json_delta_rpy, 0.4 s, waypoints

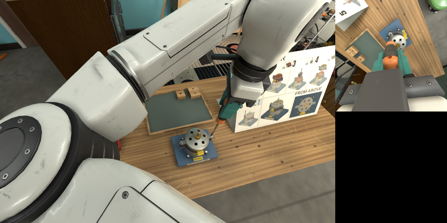R 700 -15 264, 1 2 -100, -92 40 0, 31. Base. Head -12 56. Camera 512 181 576, 55 -11 -83, -20 -98 0

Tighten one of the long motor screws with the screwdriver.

{"arm": {"position": {"x": 2.3, "y": -3.0, "z": -3.4}, "rotation": {"roll": 0.1, "pitch": 0.2, "yaw": -54.8}, "grip": 0.00}, "head": {"pan": 0.1, "tilt": 0.0}}
